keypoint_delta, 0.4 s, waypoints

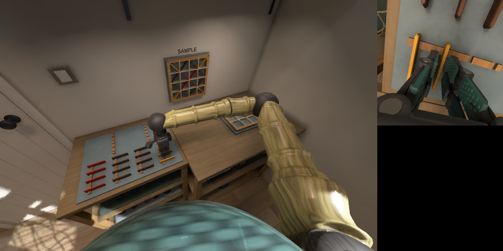R -138 613 407, 0 100 0, -42 0 91, 17. Base. Camera 1453, 0 70 71, 100 0 0

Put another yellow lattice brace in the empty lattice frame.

R500501500493500516507500485 B500500500
